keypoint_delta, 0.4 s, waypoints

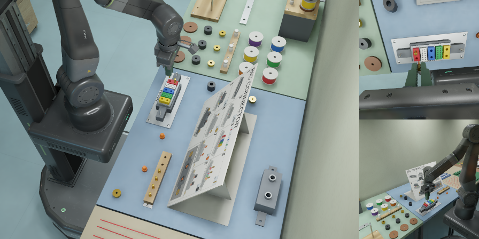R -35 1072 918, 0 100 0, -32 0 -95, 6. Base. Camera 1188, 0 83 56, 100 0 0

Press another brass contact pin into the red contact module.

R501519508497500495501500506 B500500500
